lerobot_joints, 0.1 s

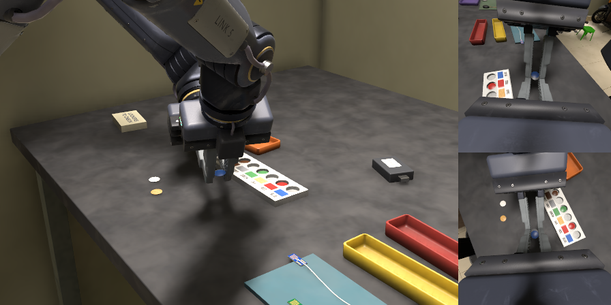R joints 17 44 36 101 -26 37 -52, 489 -42 56, 8 49 -87, 99 -16 0, 16. L joints 7 56 12 89 39 52 55, 491 -24 40, -14 -86 -50, -99 16 0, 16. Torso joints 454. Camera 237 -725 393, 33 85 -40, 93 -38 -3
{"right_j1.pos": 16.9, "right_j2.pos": 44.2, "right_j3.pos": 35.7, "right_j4.pos": 101.0, "right_j5.pos": -26.1, "right_j6.pos": 36.9, "right_j7.pos": -52.0, "right_grip.pos": 14, "left_j1.pos": 6.6, "left_j2.pos": 56.2, "left_j3.pos": 12.5, "left_j4.pos": 88.8, "left_j5.pos": 38.6, "left_j6.pos": 51.6, "left_j7.pos": 55.0, "left_grip.pos": 14, "t1.pos": 453.8}

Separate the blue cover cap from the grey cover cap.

{"right_j1.pos": 16.4, "right_j2.pos": 43.3, "right_j3.pos": 34.3, "right_j4.pos": 101.0, "right_j5.pos": -24.3, "right_j6.pos": 37.2, "right_j7.pos": -47.9, "right_grip.pos": 0, "left_j1.pos": 6.9, "left_j2.pos": 56.2, "left_j3.pos": 12.0, "left_j4.pos": 88.5, "left_j5.pos": 38.2, "left_j6.pos": 51.9, "left_j7.pos": 55.1, "left_grip.pos": 8, "t1.pos": 453.8}
